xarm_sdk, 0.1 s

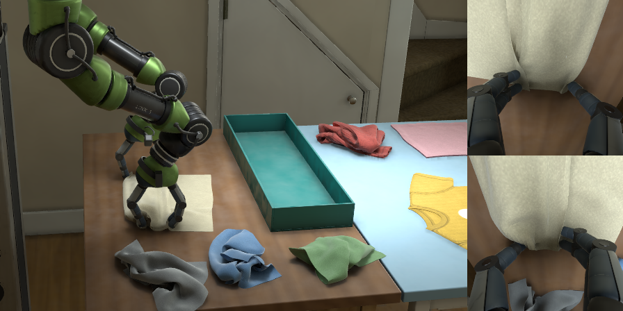R 249 -116 17, 0 0 -100, 100 0 0, 48, tips 0 -34 145, 12 32 146, -12 30 146. L 238 141 17, 1 0 -100, -100 0 -1, 74, tips 0 45 145, 12 -47 147, -12 -45 147. Base. Camera 127 -1543 788, 18 90 -39, 98 -18 4
right.set_servo_cartesian([249.1, -115.9, 16.5, 180.0, -0.1, 90.0])
right.set_gripper_position(320)
right.move_thumb(0.0, -33.6, 144.9)
right.move_index(11.5, 31.8, 146.0)
right.move_middle(-11.5, 30.3, 146.0)
left.set_servo_cartesian([237.7, 141.2, 17.1, -179.7, -0.1, -89.7])
left.set_gripper_position(498)
left.move_thumb(0.0, 45.5, 145.2)
left.move_index(11.5, -46.6, 146.7)
left.move_middle(-11.5, -44.5, 146.5)
base.move(0.0, 0.0, 0.0)

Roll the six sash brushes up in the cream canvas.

right.set_servo_cartesian([249.3, -116.1, 15.2, 179.9, -0.1, 90.0])
right.set_gripper_position(324)
right.move_thumb(0.0, -33.5, 144.9)
right.move_index(11.5, 33.0, 146.3)
right.move_middle(-11.5, 31.8, 145.9)
left.set_servo_cartesian([237.7, 141.2, 15.8, -180.1, -0.2, -89.7])
left.set_gripper_position(494)
left.move_thumb(0.0, 46.2, 144.9)
left.move_index(11.5, -44.2, 146.7)
left.move_middle(-11.5, -45.6, 146.7)
base.move(-0.1, 0.0, 0.0)
